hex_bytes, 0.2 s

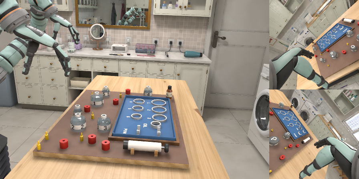R -212 149 540, 0 100 0, 99 0 11, 81, tips 13 -10 103, 18 89 104, 3 90 105. L -294 137 979, 0 100 0, -99 0 -11, 81, tips 13 10 103, 18 -89 104, 3 -90 105. Base. Camera 425, 1 33 94, 100 -4 0

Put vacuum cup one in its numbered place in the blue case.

7FD8037FB8008008000008008008008008008008008008008027FB7FA800800800000800800800800800800800800800800800800
